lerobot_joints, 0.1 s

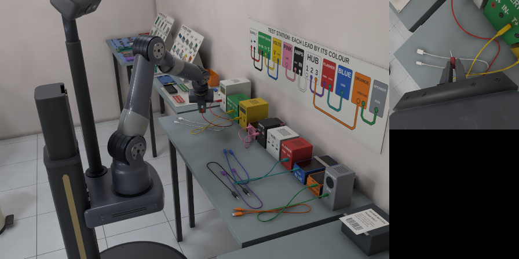R joints -32 31 87 20 44 -47, 470 324 883, 16 38 -91, 92 -38 0, 10. Torso joints 385. Base. Camera -89 -1303 1638, 27 85 -45, 95 -32 -4
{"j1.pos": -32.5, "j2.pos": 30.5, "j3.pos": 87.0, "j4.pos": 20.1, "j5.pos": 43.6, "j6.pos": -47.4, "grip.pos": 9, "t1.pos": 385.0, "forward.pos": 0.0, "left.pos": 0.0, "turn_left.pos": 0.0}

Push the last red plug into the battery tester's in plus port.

{"j1.pos": -35.3, "j2.pos": 31.2, "j3.pos": 85.6, "j4.pos": 10.8, "j5.pos": 40.0, "j6.pos": -24.1, "grip.pos": 0, "t1.pos": 385.0, "forward.pos": 0.2, "left.pos": 0.0, "turn_left.pos": 0.0}
